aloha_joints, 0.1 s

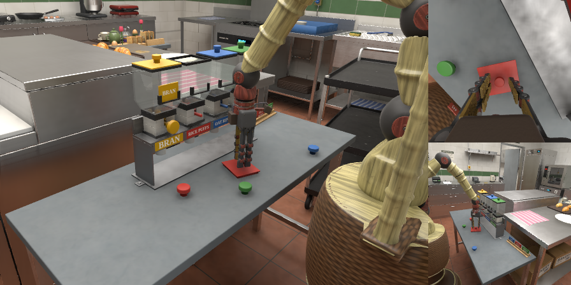R joints -7 5 39 106 0 31 -56, 477 57 45, -1 0 -100, 89 -45 -1, 45. Torso joints 110. Base. Camera -149 815 566, 64 -64 -43, -70 -72 3
[-0.125, 0.084, 0.672, 1.847, 0.002, 0.546, -0.982, 0.34, 0.110, 0.000, 0.000, 0.000]

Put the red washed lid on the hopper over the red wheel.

[-0.124, 0.099, 0.685, 1.843, 0.001, 0.521, -0.982, 0.34, 0.110, 0.000, 0.000, 0.000]
